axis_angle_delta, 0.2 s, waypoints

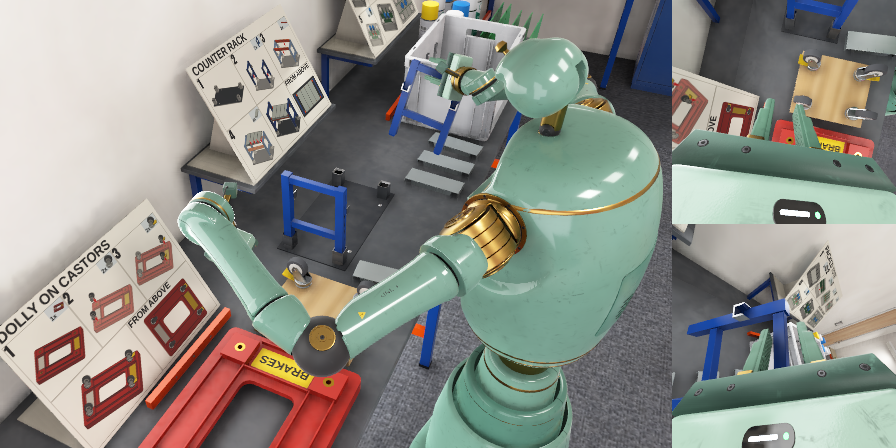R 534 -356 327, 91 -36 -21, 5 -40 92, 36. L 489 411 232, 24 -47 -85, -96 -27 -12, 27. Base. Camera -228 993 1074, 48 -60 -64, -77 -63 1

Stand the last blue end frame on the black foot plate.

right position: -0.4 -4.3 -1.1; rotation: 0.99 0.10 -0.14 3.6; gripper: 3.6
left position: 1.6 4.5 -4.5; rotation: 0.70 0.69 -0.18 5.6
base: 0.0 0.0 0.0
